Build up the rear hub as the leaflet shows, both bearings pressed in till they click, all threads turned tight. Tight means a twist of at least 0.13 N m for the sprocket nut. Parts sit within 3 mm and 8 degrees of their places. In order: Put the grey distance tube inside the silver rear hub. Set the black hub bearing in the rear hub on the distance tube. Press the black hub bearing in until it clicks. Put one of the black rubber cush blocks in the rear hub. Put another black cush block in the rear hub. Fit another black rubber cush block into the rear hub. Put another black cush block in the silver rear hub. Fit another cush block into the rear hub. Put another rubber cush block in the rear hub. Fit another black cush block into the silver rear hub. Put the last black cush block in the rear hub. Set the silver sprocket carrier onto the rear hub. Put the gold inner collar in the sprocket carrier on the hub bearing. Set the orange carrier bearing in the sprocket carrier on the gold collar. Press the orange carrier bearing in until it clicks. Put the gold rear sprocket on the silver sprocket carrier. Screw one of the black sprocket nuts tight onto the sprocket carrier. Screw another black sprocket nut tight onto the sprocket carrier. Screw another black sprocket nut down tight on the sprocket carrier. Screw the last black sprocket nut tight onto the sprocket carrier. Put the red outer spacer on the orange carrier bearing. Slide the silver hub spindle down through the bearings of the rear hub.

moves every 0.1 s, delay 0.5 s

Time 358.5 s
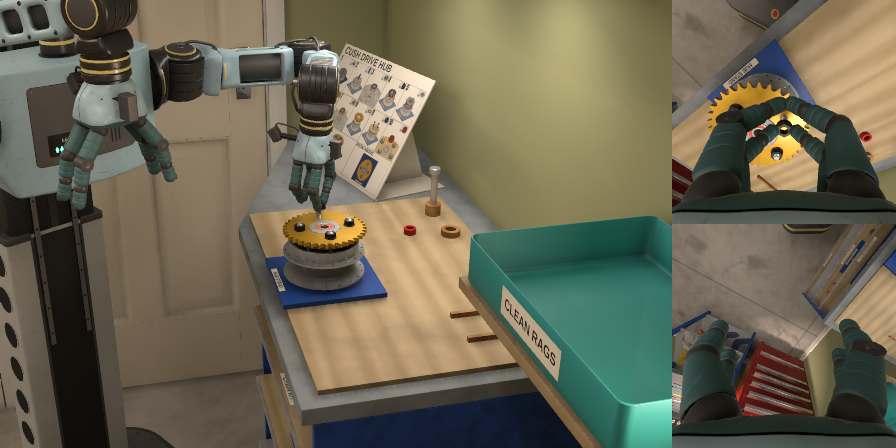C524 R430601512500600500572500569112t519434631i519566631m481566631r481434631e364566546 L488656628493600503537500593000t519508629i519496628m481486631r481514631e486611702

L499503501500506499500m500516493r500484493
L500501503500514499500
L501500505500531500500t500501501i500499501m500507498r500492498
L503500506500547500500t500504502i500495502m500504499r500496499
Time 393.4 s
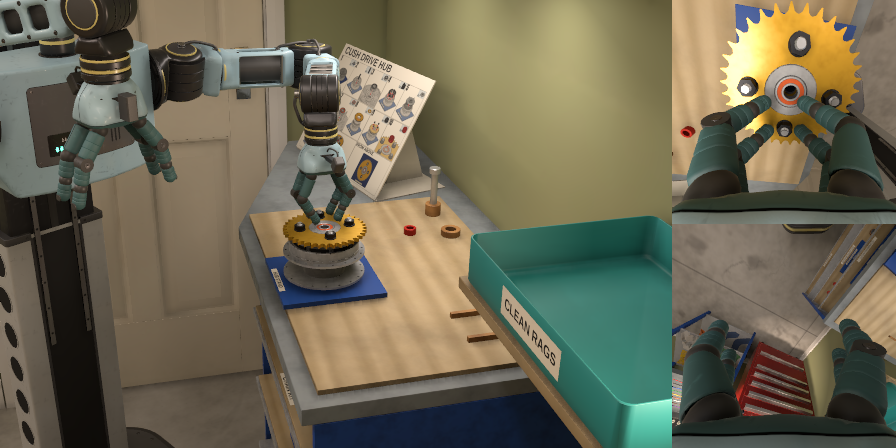C524 R430601513500600500572500569112t519434631i519566631m481566631r481434631e363566546 L495660623503600494415500448026t519521631i519479631m481480631r481520631e486612702

hold
L498501500t500497500i500504500m500503500r500496500
L498502500t500495500i500505500m500505500r500495500
Li500505500r500495500
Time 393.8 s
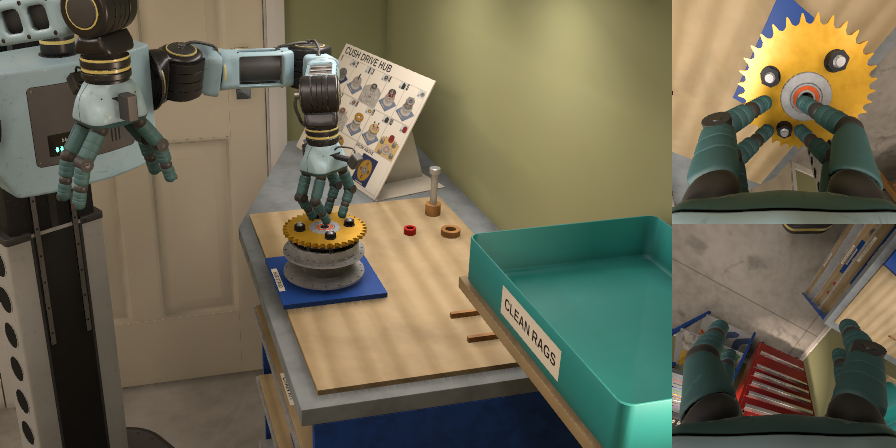C524 R430601512500600500572500569112t519434631i519566631m481566631r481434631e363566546 L496660623506600495430500428023t519520631i519480631m481480631r481520631e486612702

Lt500495500i500505500m500505500r500495500
L499502501t500495500i500505500m500499500r500495500
L499502501500502500500i500505500m500499500r500495500
L498502500500511500500t500498499i500505498m500506498r500494498
L497502499500521500500t500489494i500518490m500522490r500480490
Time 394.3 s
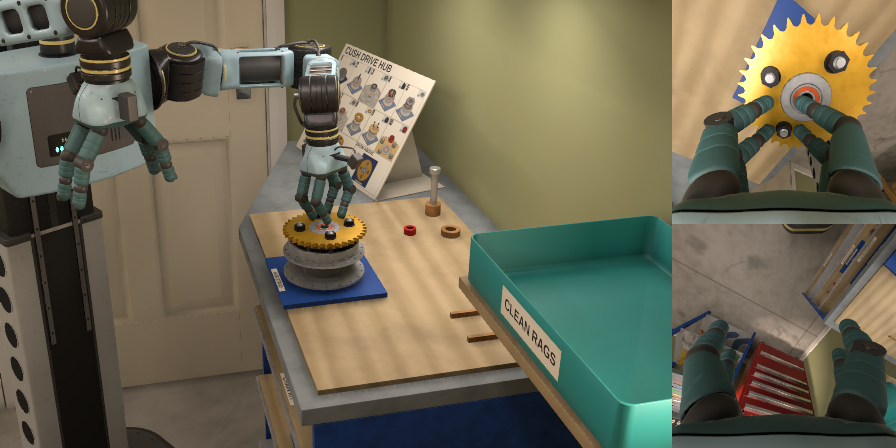C524 R430601512500600500572500569112t519434631i519566631m481566631r481434631e363566546 L496660623506600495430500428016t519516631i519484631m481483631r481517631e486612702

L496502499500529500500t500479487i500531478m500537478r500466478
L495501499500532500500t500474483i500536470m500544467r500458467
L496501499500525500500t500482489i500526480m500538475r500464475
Lt500489493i500518488m500530483r500471483
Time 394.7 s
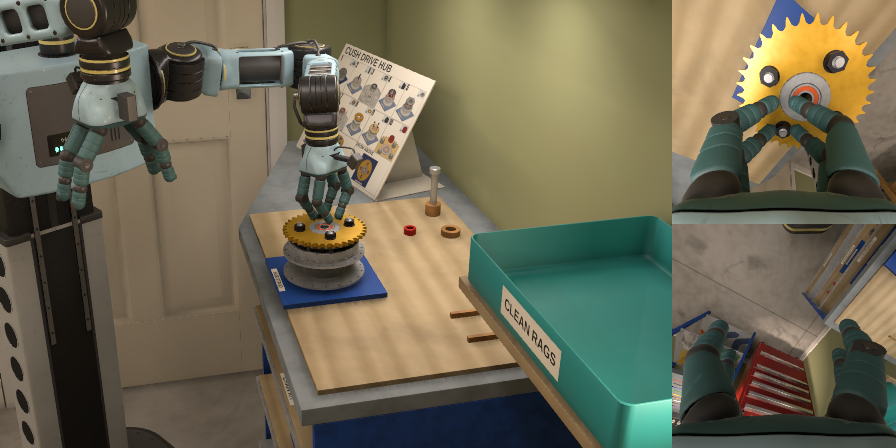C524 R430602512500600500572500569112t519434631i519566631m481566631r481434631e364566546 L495661623505600495428500430005t519511631i519490631m481483631r481514631e486612702

Lt500495497i500510494m500522490r500479490
Lt500501500i500500499m500513495r500488495
L499501501t500507503i500491503m500504499r500497499
Lt500506502
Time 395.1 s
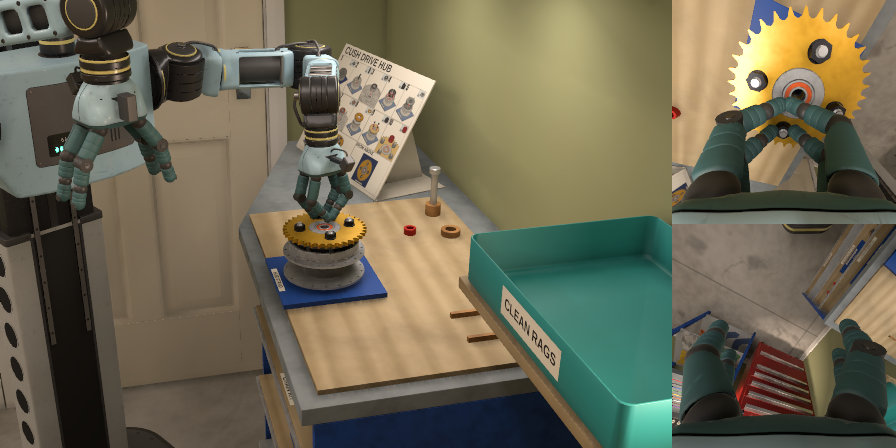C524 R430602512500600500572500569112t519434631i519566631m481566631r481434631e364566546 L494661622503600494411500454000t519506628i519497627m481486630r481513630e486612702

hold
Lt500489494i500515491m500523489r500477489
Lt500477486i500532477m500537475r500463475
Lt500474483i500536470m500543467r500457466
